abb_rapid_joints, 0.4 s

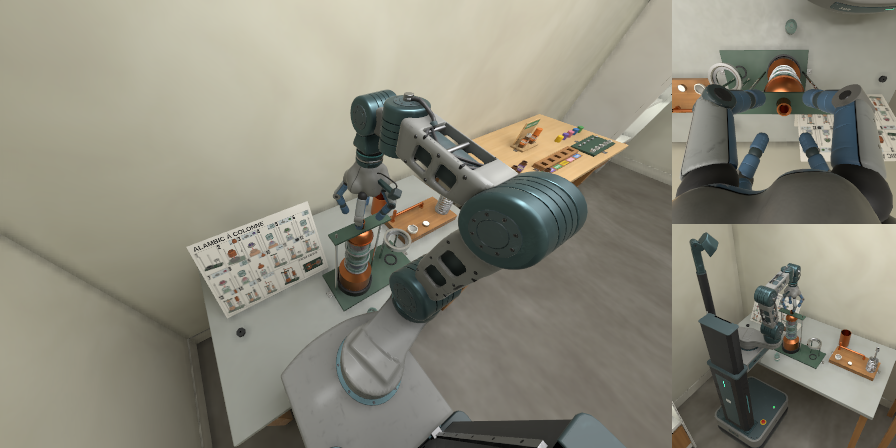R joints 74 -74 -19 111 -1 88 -44, 342 -161 402, 0 0 -100, 71 70 0, 72, tips 0 -45 158, 46 0 158, 0 46 158, -46 0 158. Torso joints 588. Base. Camera 7 123 838, 57 -34 -75, -51 -86 0
MoveAbsJ [74.4,-74.0,-18.6,111.0,-0.7,87.6,-44.1], vmax, fine, tool0;
g_MoveTo 72.2;
Set_thumb [0.0,-45.3,157.5];
Set_index [45.7,0.0,157.7];
Set_middle [0.0,45.9,157.8];
Set_ring [-46.0,0.0,157.7];
Set_torso [587.7];
Set_base [0.0,0.0,0.0];

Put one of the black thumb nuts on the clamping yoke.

MoveAbsJ [72.9,-73.0,-16.2,108.9,-0.9,87.3,-45.7], vmax, fine, tool0;
g_MoveTo 72.6;
Set_thumb [0.0,-45.7,157.9];
Set_index [46.0,0.0,157.9];
Set_middle [0.0,45.7,157.8];
Set_ring [-45.9,0.0,157.8];
